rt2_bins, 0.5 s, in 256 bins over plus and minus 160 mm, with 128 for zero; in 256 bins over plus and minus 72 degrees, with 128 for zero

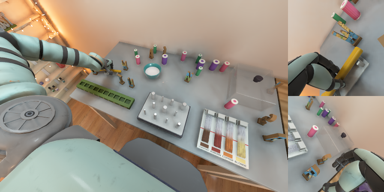R 426 -406 943, 0 0 -100, 93 37 0, 39, tips 13 14 104, 18 65 105, 4 65 105. L 466 509 829, 2 22 -97, -97 -23 -7, 11, tips 12 -29 106, 18 -53 107, 3 -53 108. Base. Head 28 52. Camera 126 35 1345, 43 29 -85, 47 -88 -6

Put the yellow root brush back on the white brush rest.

0 128 128 128 128 128 128 130 128 128 128 128 128 128 128 128 128 128 128 128 128 128 128 155 126 151 131 128 116 129 128 115 129 128 128 128 128 128
